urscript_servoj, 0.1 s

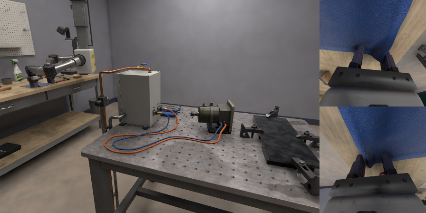R joints 90 -8 -101 93 -90 79 43, 374 167 22, 0 0 -100, 85 -52 0, 44. L joints 69 61 -75 109 80 -90 -76, 484 337 22, 0 0 -100, -85 52 0, 44. Torso joints 283. Base. Camera -427 2515 443, -18 -93 -31, -98 19 0
servoj([1.5780, -0.1400, -1.7623, 1.6315, -1.5742, 1.3817, 0.7500]) # right
rq_move(135) # right
servoj([1.2130, 1.0732, -1.3010, 1.8978, 1.3949, -1.5783, -1.3218]) # left
rq_move(136) # left
set_torso([0.283])
set_base([0.000, 0.000, 0.0000])

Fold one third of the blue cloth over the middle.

servoj([1.5808, -0.1384, -1.7593, 1.6302, -1.5711, 1.3842, 0.7468]) # right
servoj([1.2162, 1.0731, -1.2993, 1.8982, 1.3977, -1.5821, -1.3216]) # left
